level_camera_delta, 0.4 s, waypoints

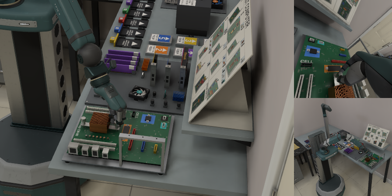R -77 983 1170, 0 100 0, 65 0 -76, 3, tips 12 34 125, 17 58 126, 7 45 70. Base. Camera 1040, 1 60 80, 100 -2 0

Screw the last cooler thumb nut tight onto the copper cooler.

R500500500500499500507t505495500i498505500m500500499 B500500500
